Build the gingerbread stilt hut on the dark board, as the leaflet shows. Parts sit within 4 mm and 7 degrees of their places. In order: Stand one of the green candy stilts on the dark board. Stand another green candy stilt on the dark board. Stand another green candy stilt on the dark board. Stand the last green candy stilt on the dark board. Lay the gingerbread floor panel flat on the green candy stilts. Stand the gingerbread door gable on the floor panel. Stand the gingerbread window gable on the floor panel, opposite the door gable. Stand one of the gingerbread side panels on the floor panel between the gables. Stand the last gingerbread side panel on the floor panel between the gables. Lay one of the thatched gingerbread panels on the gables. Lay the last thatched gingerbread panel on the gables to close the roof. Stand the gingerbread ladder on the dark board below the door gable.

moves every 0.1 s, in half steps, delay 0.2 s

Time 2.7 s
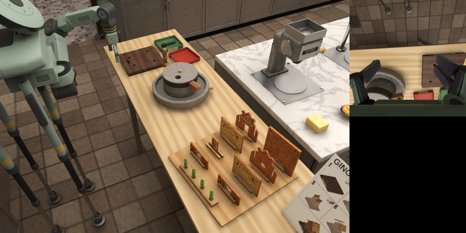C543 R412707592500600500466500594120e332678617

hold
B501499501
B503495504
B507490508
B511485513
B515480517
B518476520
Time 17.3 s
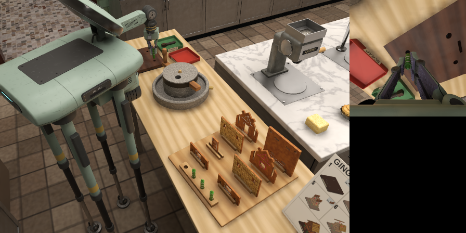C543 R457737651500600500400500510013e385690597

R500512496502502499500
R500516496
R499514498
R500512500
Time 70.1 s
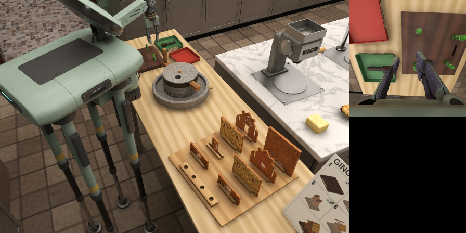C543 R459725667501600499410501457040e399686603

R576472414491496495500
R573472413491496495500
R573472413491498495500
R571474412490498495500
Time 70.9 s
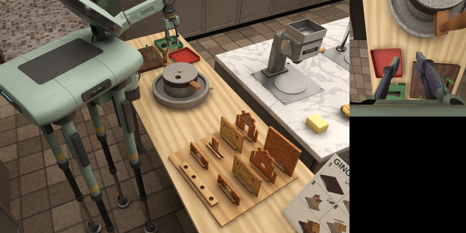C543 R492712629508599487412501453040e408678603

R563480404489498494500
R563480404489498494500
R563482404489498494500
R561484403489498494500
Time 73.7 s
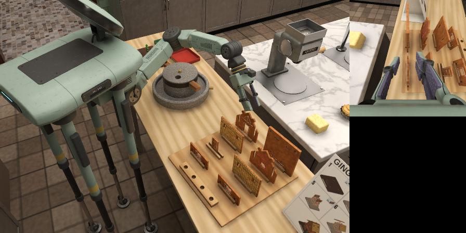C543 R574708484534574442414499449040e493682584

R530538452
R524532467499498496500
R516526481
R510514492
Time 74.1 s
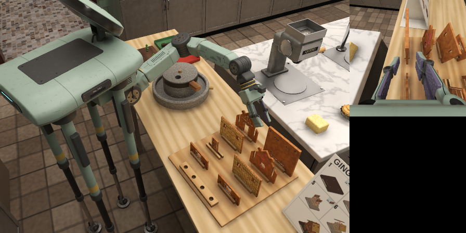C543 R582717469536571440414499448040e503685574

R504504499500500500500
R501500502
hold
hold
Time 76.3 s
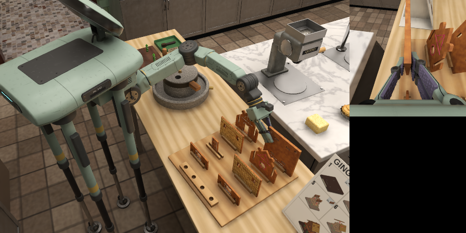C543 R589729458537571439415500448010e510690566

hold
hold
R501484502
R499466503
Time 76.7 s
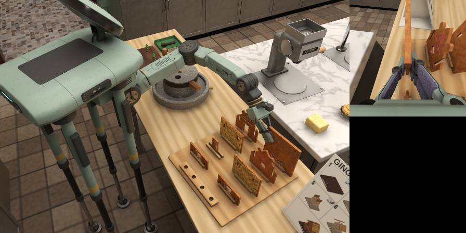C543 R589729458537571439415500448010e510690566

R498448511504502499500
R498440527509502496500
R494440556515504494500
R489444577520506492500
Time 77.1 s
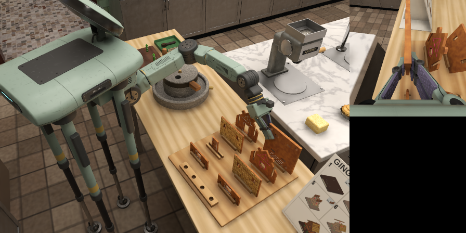C543 R589724459536572440414501449010e509688565

R483450593527508492500e471482535
R478452599529508493500e473486534
R477456606530506495500e471494537
R475460606530506495500e469492536
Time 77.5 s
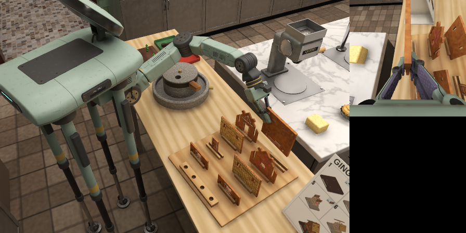C543 R587712474538578450413512453010e504681570

R471462608530506495500e470500538
R469464607528504495500e465492537
R466466606529504497500e465498537
R464468604527504498500e466498535
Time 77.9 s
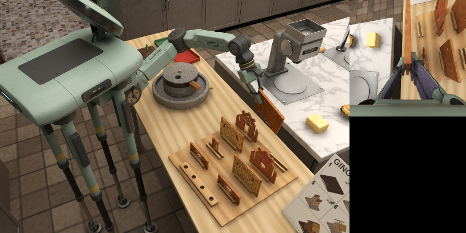C543 R581703496539586466411525461010e497679578

R463470603527504498500e458492536
R459472604527502498500
R457474603527502498500
R453474604525502499500
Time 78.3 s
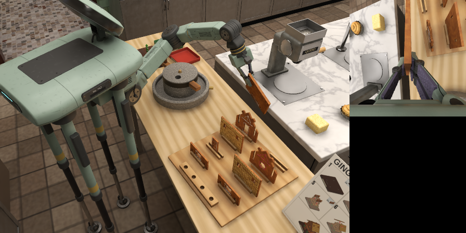C543 R574697517540590482411534469010e489678585

R452476603524500501500
R448476604524500501500
R447478600524500501500
R445478601524500501500
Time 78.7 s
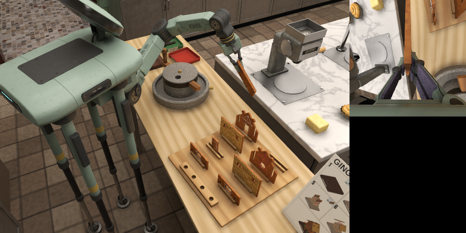C543 R564691539540591499411539477010e477674592

R442480598525498503500e437494525
R440482594523498504500
R437484596521498505500
R435484596521496505500
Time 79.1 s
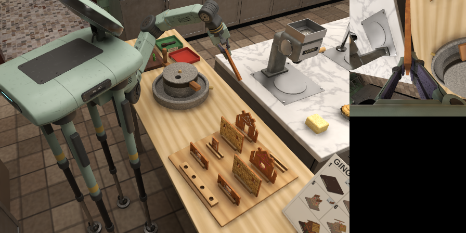C543 R552687559539591515410541484010e463671598

R433488593520496507500e421490512
R432490589520496507500e419488508
R428490590520494507500
R427492587518494508500
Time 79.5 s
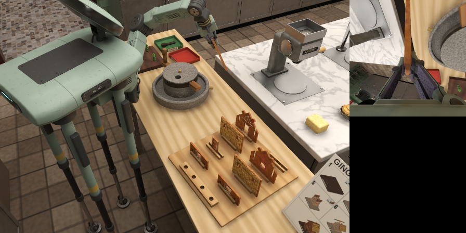C543 R537684581535589531409539489010e443670602

R426494585516492509500
R421496584516492509500
R421498583516492509500
R419500579515492511500e431516499
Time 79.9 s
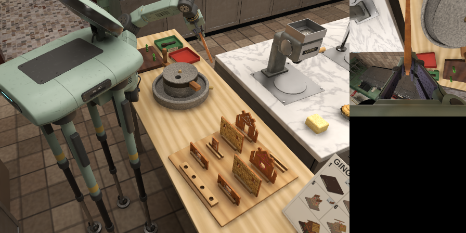C543 R523683597529586542407536490010e431670603

R416502576515490511500e431512493
R415504574513490512500e418492476
R412506571513490512500e416488471
R408510568511488513500
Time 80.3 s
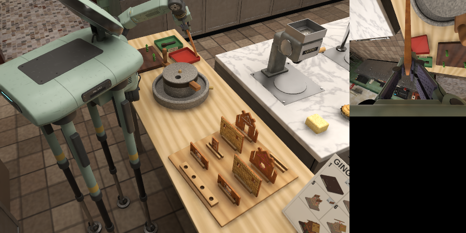C543 R506683614520583553406530488010e416673603

R408514566511488513500
R409518564510488513500
R406520561510486513500
R404522557508484514500
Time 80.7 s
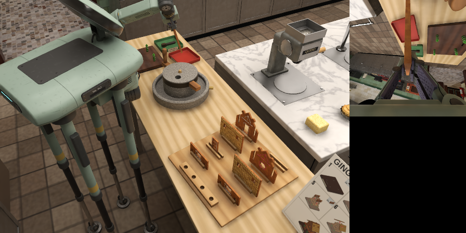C543 R487685629508579561404523483010e399673597

R405528552506486515500e448520477
R403534549507486517500e447522475
R403540542506484515500e444506462
R403544538504484516500e447490452
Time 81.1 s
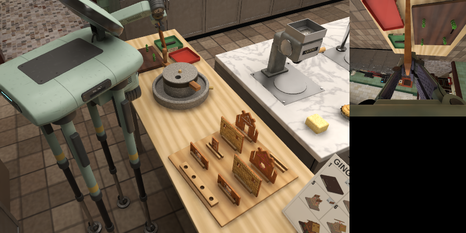C543 R467690641494575565404514474010e387677593

R411548531501486514500e454498460
R423552524501486513500
R444556516501490508500
R462550508500494506500
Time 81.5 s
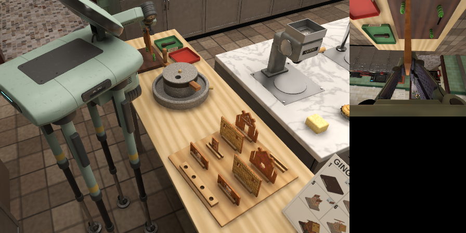C543 R447699649479572566407505465010e376678584

R480542504
R494532500
R500516500
hold
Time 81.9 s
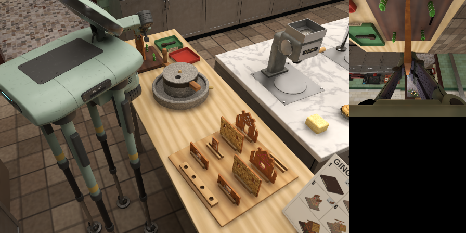C543 R438710651472571565408500460010e371682582

hold
hold
R501504497501498502500
R499506498
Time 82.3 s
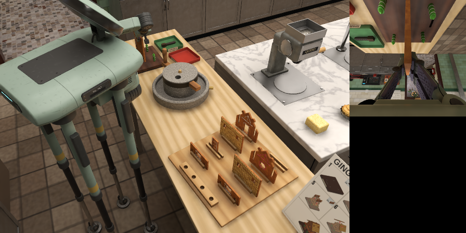C543 R438712652472571565408500460010e371682582

R499508498
R500508500
R500508500
R500508500
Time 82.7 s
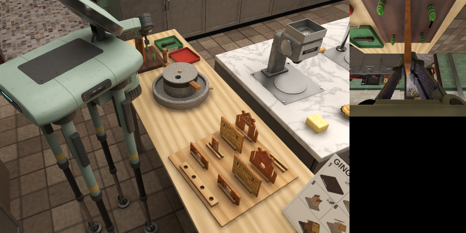C543 R438714651471571564409500459010e371682582

R500508500
R500506500
R502506499
R501506497
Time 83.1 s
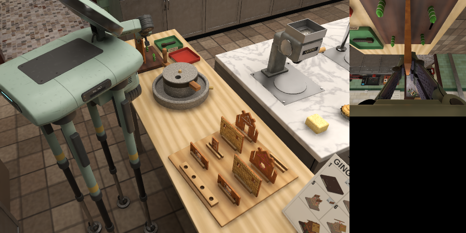C543 R438716651471571564409500459010e371683582

R499508498
R500508500
R500504500
hold
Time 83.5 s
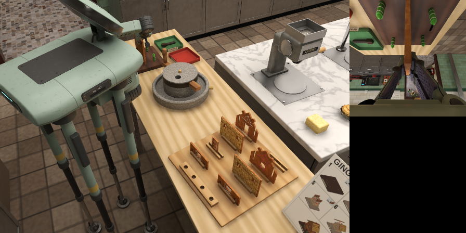C543 R438717651471571565409500459010e371684582

hold
R500502500500500500526
hold
hold
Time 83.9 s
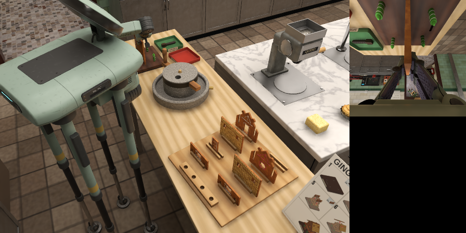C543 R438718651471571565409500459010e371684583

hold
hold
hold
R502494495
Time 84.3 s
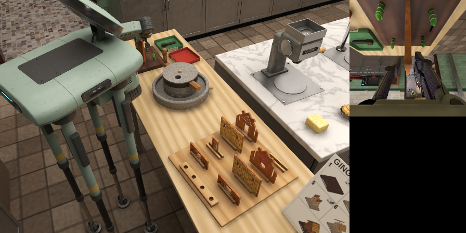C543 R438718651471571565409500459036e371684583

R506486487
R510474477
R515464468
R516456459495502498500
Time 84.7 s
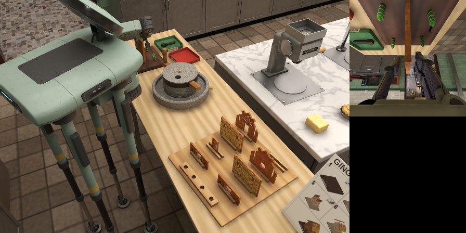C543 R439716649471571565409499459036e371683582

R512450454488504492500e500490494
R507450457480506486500e493492488
R501458463474506484500e491480478
R499464470472506483500e491478476
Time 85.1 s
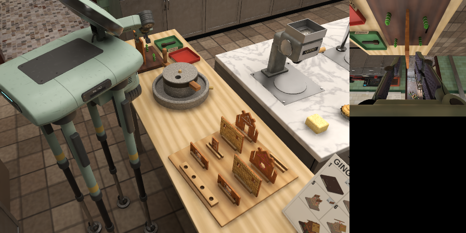C543 R442706641475575561408501461036e372680581

R499468477474504484500
R501472480477504485500
R502478484481502490500
R502484489484500491500
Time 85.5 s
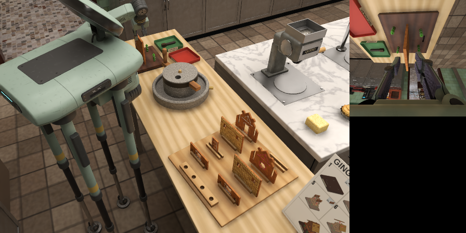C543 R442699635486587547407505464036e370676577

R502486493489500494500
R500492496494500496500
hold
hold
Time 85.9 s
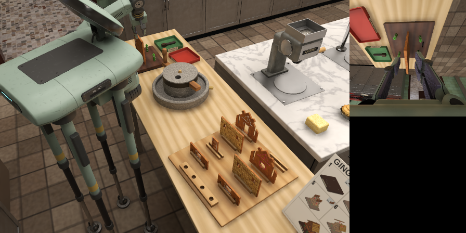C543 R442695632492592538407507464036e371677578

hold
R500500500 B500502500
B503506500
B506513499
B509521499
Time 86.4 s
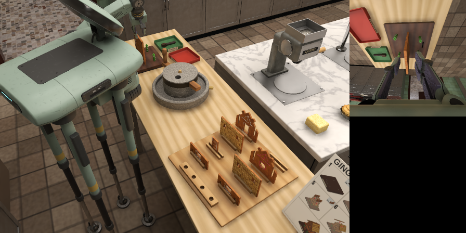C543 R442695632492592538407507464036e371677578

B512527499
B514532499
B516536499
B517539498
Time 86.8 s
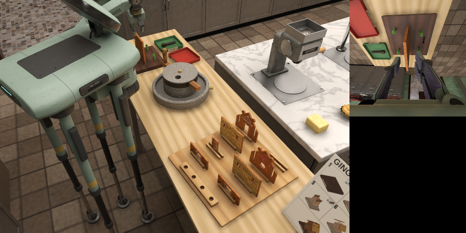C543 R438695641492592538407507464036e368677586

B518541498
B519542498
B518541499
B518540499
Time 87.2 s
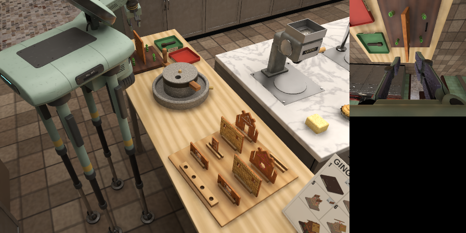C543 R432695658492592538407507465036e361677602

B516536499
B514532499
B512527499
B509521499
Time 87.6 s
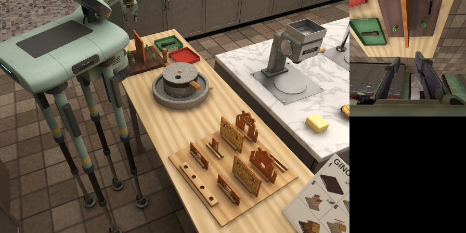C543 R425695674493592538407507465036e354677619

B506514499
B503507500
hold
hold
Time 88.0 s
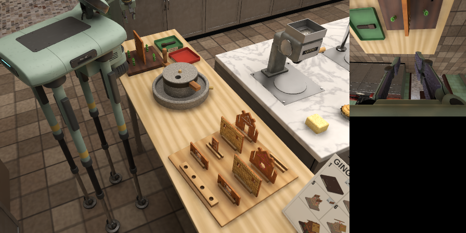C543 R422695682493592538407507465036e350677629

R503504486495500498500e496492491
R506508472490500495500e496490489
R511512461484500493500e494496491
R515514456477500492500e497494493
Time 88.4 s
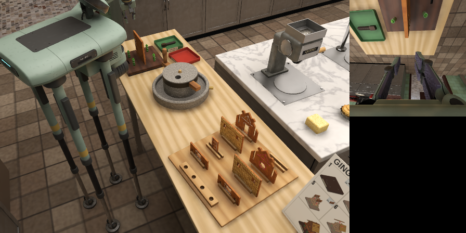C543 R423696679494594534407507465036e350675628

R517512450472500489500e501496497
R519508450468500489500
R520504453463500489500
R523500459461500489500
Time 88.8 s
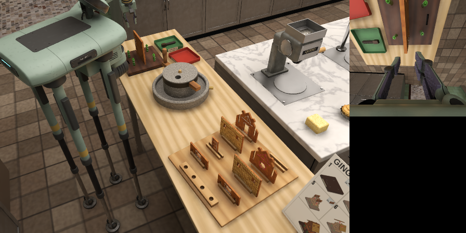C543 R426698669501599517407507464036e350675627

R523498465461498489500
R521496470462498491500
R519498477464498490500
R521506481467496492500
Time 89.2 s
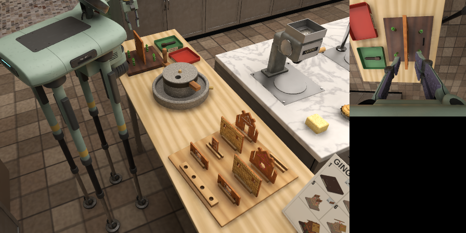C543 R430698662508599493408504461036e352677631

R519520482474498493500
R517532483481498495500e499520509
R511534485
R506530489496500500500
